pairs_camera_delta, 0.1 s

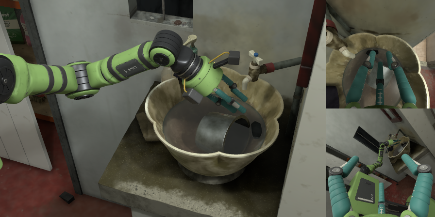R -150 158 433, 38 -57 73, 88 47 -9, 102. L 180 -9 1007, 76 54 36, 13 42 -90, 30. Camera 912, -4 -75 -67

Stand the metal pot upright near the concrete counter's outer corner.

R: position x=+0 y=+0 z=+0 rotation rx=+0.0 ry=+0.0 rz=+0.0 | L: position x=+27 y=+20 z=+11 rotation rx=-1.6 ry=-2.9 rz=-0.7
